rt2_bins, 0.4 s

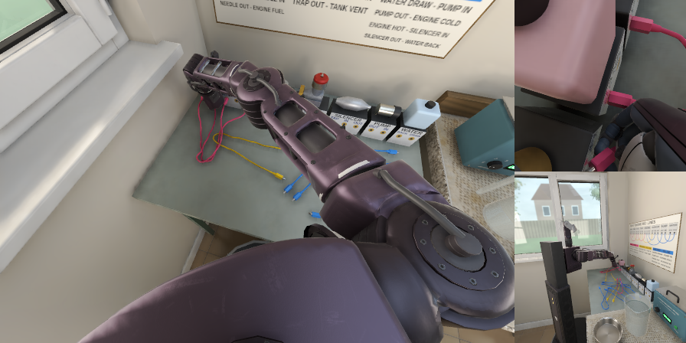R 711 -49 35, 79 22 -58, -42 -49 -76, 0, tips 1 33 88, 17 43 90, 5 38 53, -8 36 46, -18 35 42. Base. Head -19 62. Camera 111 -21 521, 44 -16 -88, -33 -94 0

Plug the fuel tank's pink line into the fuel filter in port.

0 121 136 129 128 129 126 255 127 121 135 127 133 135 128 128 128 128 128 128 128 128 128 128 128 128 128 128
